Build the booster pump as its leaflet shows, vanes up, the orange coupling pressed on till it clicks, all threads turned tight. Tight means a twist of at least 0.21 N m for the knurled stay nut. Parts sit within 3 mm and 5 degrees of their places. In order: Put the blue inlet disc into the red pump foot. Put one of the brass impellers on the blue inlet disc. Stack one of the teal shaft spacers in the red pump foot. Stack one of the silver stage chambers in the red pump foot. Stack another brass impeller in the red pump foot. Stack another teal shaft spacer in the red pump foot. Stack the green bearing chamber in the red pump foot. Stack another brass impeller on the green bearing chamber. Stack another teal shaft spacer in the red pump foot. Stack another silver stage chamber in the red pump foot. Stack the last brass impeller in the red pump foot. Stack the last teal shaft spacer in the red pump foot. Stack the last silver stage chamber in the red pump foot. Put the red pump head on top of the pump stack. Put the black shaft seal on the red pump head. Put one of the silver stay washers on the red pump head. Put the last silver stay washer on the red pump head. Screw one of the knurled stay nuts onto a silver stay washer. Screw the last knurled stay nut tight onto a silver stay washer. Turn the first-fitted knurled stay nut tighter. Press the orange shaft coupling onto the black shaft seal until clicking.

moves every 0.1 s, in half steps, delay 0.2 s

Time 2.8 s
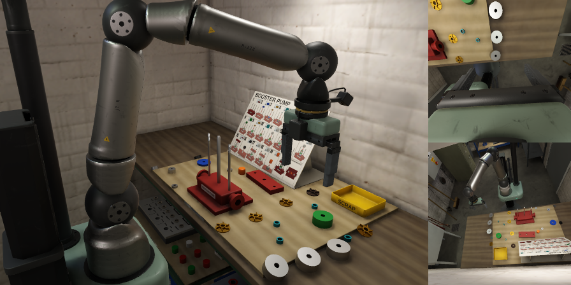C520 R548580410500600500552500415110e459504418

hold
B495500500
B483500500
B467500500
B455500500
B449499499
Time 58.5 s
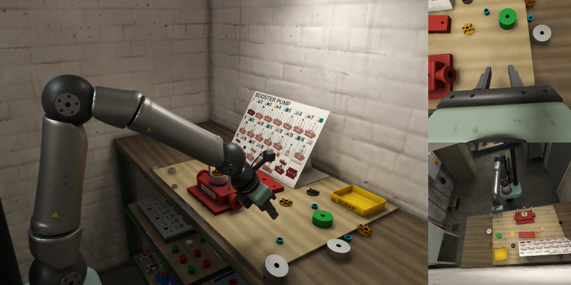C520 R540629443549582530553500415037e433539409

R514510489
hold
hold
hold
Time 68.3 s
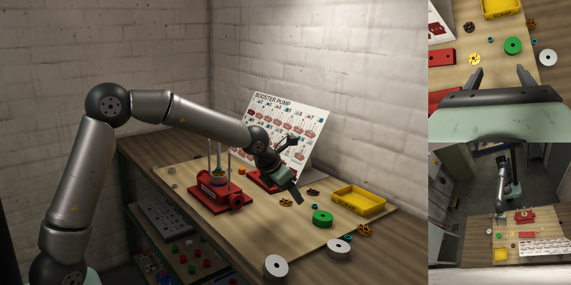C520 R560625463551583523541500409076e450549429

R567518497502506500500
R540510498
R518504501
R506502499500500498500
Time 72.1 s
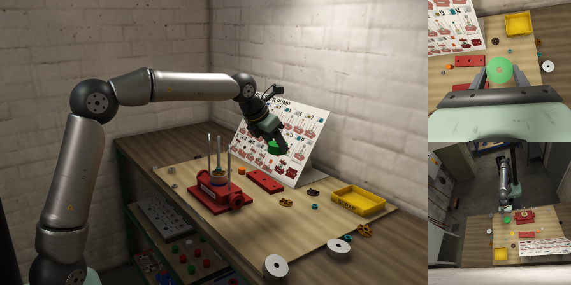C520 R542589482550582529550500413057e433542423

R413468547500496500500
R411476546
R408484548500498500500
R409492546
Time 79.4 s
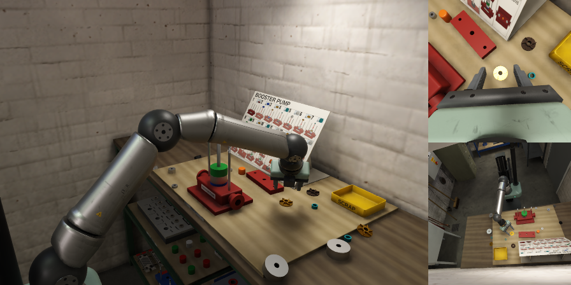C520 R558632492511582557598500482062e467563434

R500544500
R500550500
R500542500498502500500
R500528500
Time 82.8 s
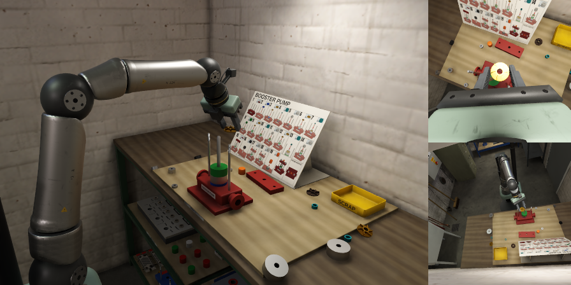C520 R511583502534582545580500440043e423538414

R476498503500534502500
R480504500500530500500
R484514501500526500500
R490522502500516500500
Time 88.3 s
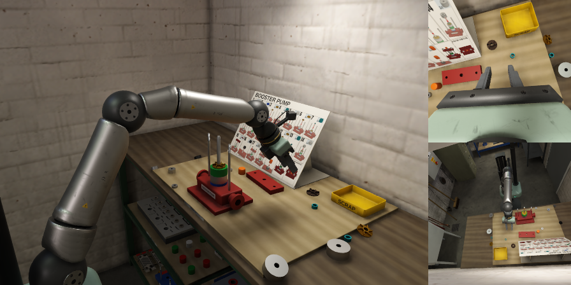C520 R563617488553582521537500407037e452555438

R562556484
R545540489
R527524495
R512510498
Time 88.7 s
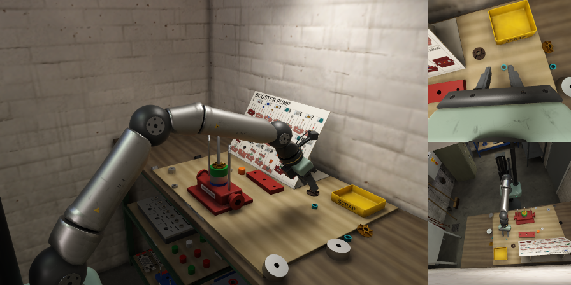C520 R578630484553582521537500407037e465564440

R504504499500502500500
hold
hold
hold
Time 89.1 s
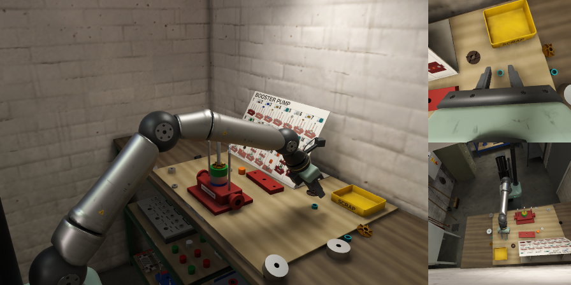C520 R580632483553582521537500407037e466565440

R498512500
R498528500
R500542500
R500550500
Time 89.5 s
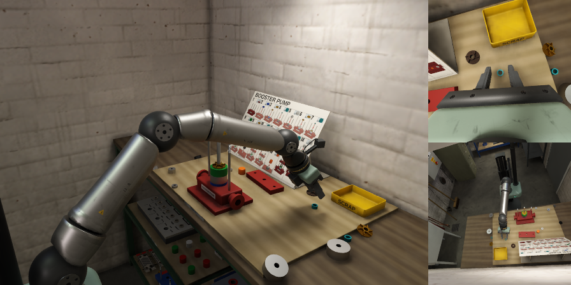C520 R580635483553582521537500407037e466566441

R500542500
R500528500
R500512500
hold
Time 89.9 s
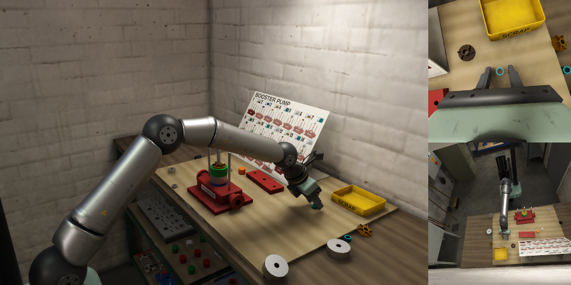C520 R580644483553582521537500407037e468568442

hold
R500500500500498498477
hold
R500500498500500500500
hold
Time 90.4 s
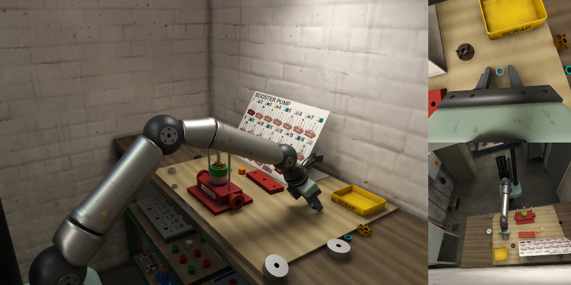C520 R580644483554582521537500407019e468568441

R500500500
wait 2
R500484500
R496464501
R486438503
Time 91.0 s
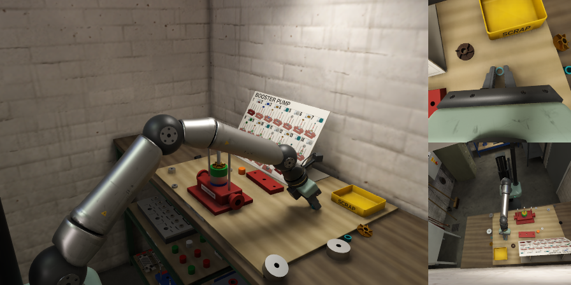C520 R580644483553582521537500407018e468567441

R475420507500496500500
R457410510500494500500
R444412515500492500500
R438412516500492500500
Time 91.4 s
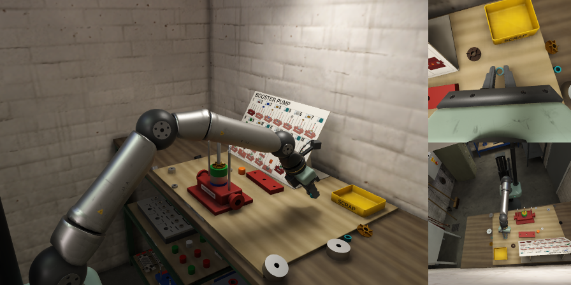C520 R576629484553582522539500408018e461560438

R436414516500492502500
R434414517500492502500e446466484
R434418517500492500500
R427422520500492500500
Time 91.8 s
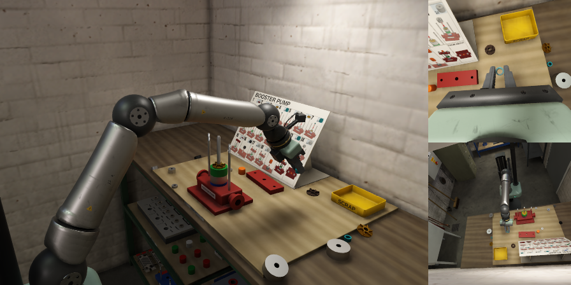C520 R562609488552582526545500410018e448551434

R422428519500494500500
R416436520500494500500
R410446521498494500500
R405456523
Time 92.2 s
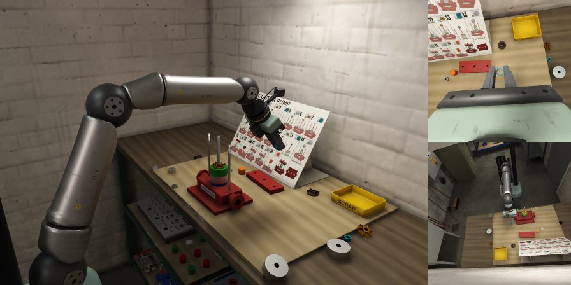C520 R545592492550581529549500413018e436544428

R399466526500498502500
R397476526
R399486524500498500500
R407498522
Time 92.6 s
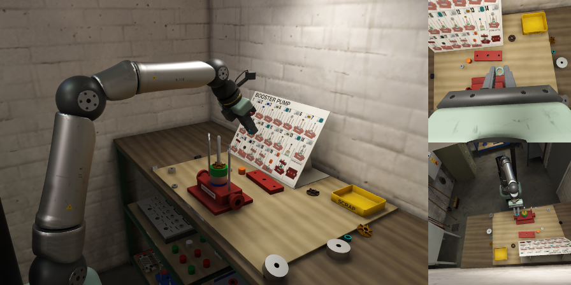C520 R523583498549582530552500414018e425539419

R424508519
R456520513
R481528506
R494522501
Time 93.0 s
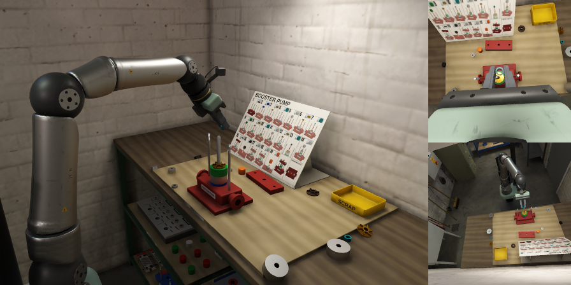C520 R504583502549581530552500415018e420538413

hold
R500502500
hold
hold
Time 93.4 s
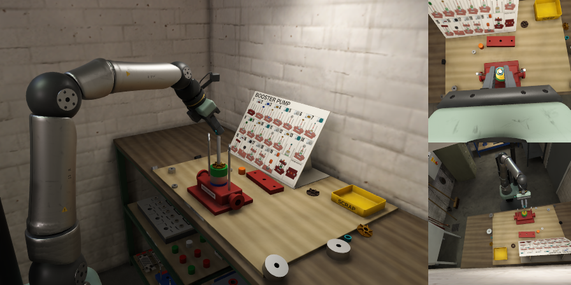C520 R503587503549582530552500415018e420537412

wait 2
R502504500
R502508500
R502514500
R500518498
R500522500
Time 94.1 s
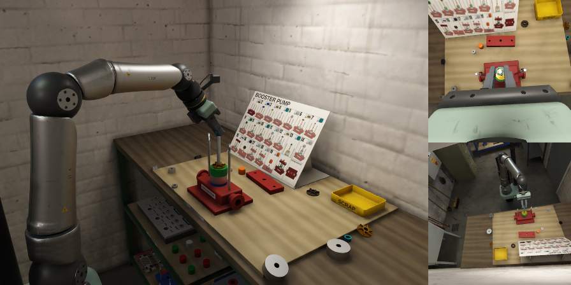C520 R503589503549582530552500415018e420537413

R500530500
R500552500
R500570500
R500576500
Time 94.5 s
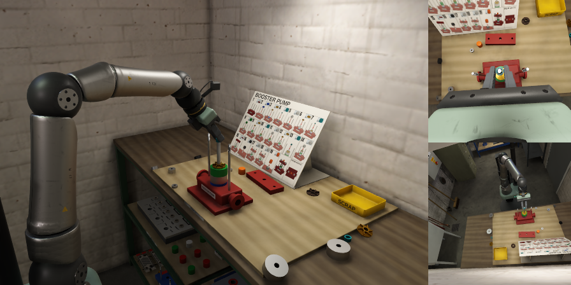C520 R503597502549582530552500415018e420538413

R500570500
R500550500
R500528500
R500512498
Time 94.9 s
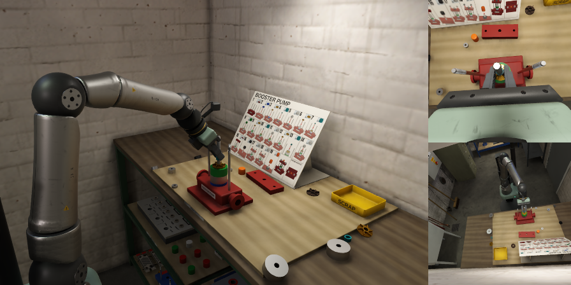C520 R503611503549582530552500415018e421538416

hold
hold
R500500500498500500500
hold
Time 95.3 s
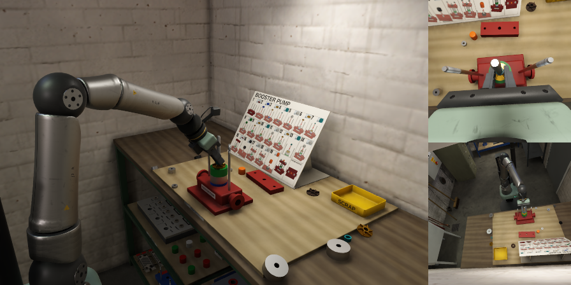C520 R503613502549582530552500415018e421538417

hold
R500500500500500500513
hold
hold
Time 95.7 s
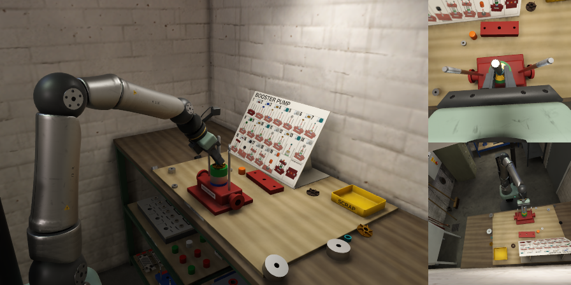C520 R503613502549582530552500415031e421538417

hold
R498498500
R493488495
R486476490
R483464477
R486456460
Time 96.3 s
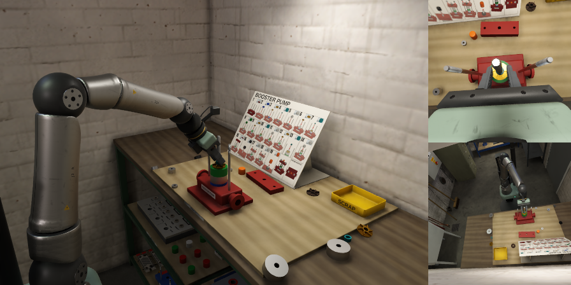C520 R502611502549582530552500415031e420538414

R508470437
R531490421500502502540
R544500410498506502540
R545506406498510502540
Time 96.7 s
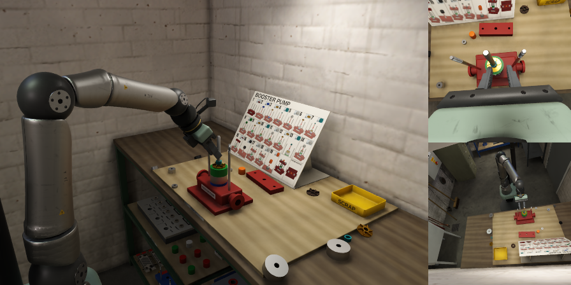C520 R502604491549582530552500415031e419536403

R547512403497518505500
R546516401497528507500
R546522401498536509500
R546526401496542509500
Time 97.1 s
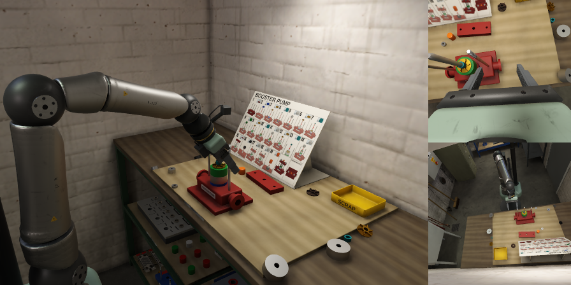C520 R512606470549584523542500409076e418536396

R543532404496552513500
R541536405497560515500
R538540403499566516500
R535544406501574518500e535510563
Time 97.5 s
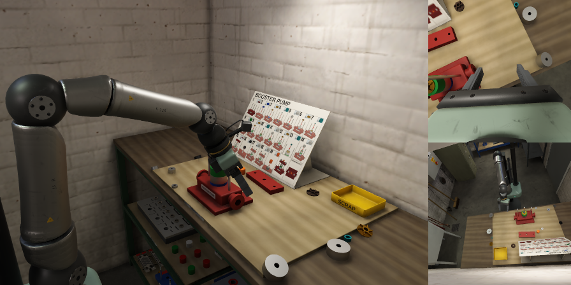C520 R522612447547588504507501400076e421536401

R533546408506578519500
R532548414508580519500
R532546412511578516500
R528544425511570514500
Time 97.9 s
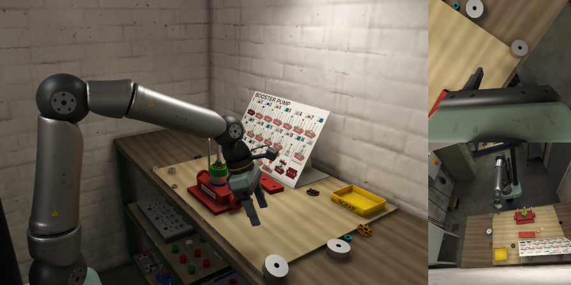C520 R529622427529594484452501412076e431540415

R520530445510552508500
R512520467507532505500
R505508483502516502500
hold
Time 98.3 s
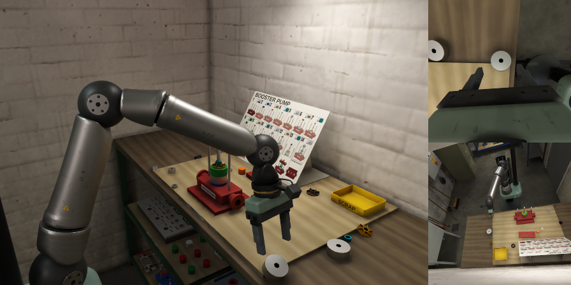C520 R535630412512598482417500444076e442544422

hold
hold
hold
R500512500
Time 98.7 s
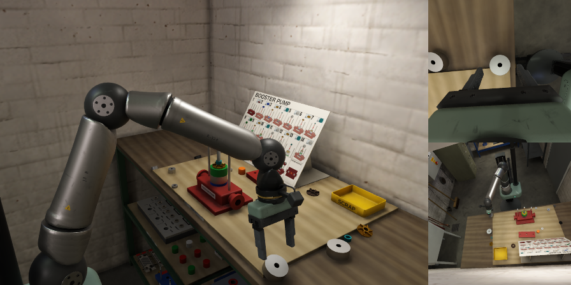C520 R535631411511598482415500448076e443545423

R500528500
R500544500
R500550500
R500542500
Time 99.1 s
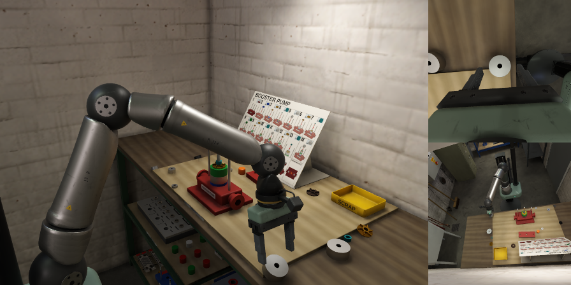C520 R535637411511598482415500448076e445546424

R500526502
R500512500
R500504500
hold
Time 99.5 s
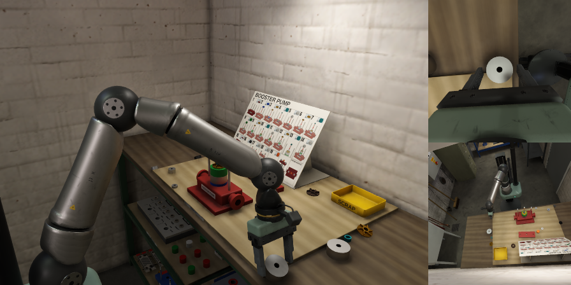C520 R535643411511598482415500448076e447547426

R500500500500500500476
hold
hold
hold
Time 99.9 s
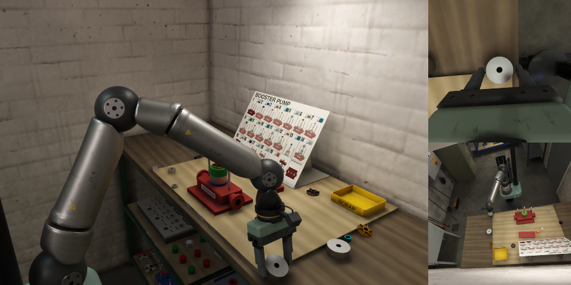C520 R535643411511598482415500448057e447547426

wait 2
R500484500
R499464504500498500500
R493440518498490498500
R488424533498482498500
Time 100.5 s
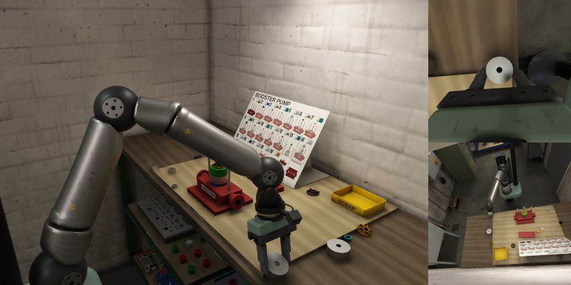C520 R535640411511598482415500447057e446546425

R480422553495472497500
R475430570493464493500
R470432579492460491500
R472432579493460493500
